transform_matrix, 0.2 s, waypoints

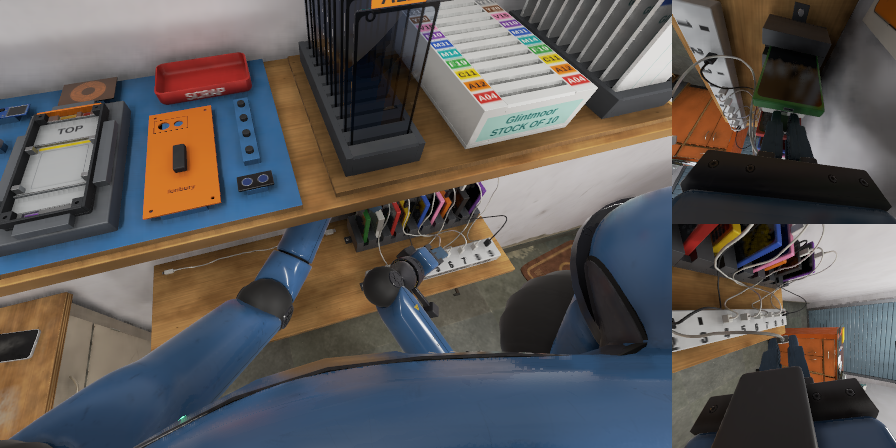R 318 -335 194, 30 -81 -50, 8 -50 86, 15. L 514 -249 171, 0 -50 -86, 100 1 0, 11. Base. Camera 96 -19 839, 50 -14 -86, -27 -96 0
right matrix: 0.949 0.083 0.305 0.318 0.304 -0.504 -0.809 -0.335 0.086 0.860 -0.503 0.194; gripper: 0.015
left matrix: -0.007 1.000 0.003 0.514 0.865 0.007 -0.502 -0.249 -0.502 -0.001 -0.865 0.171; gripper: 0.011
base: 0.000 0.000 0.000

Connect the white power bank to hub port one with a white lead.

right matrix: 0.949 0.083 0.305 0.317 0.304 -0.504 -0.809 -0.335 0.087 0.860 -0.503 0.194; gripper: 0.000
left matrix: -0.007 1.000 0.003 0.514 0.865 0.008 -0.501 -0.249 -0.501 -0.001 -0.865 0.164; gripper: 0.000
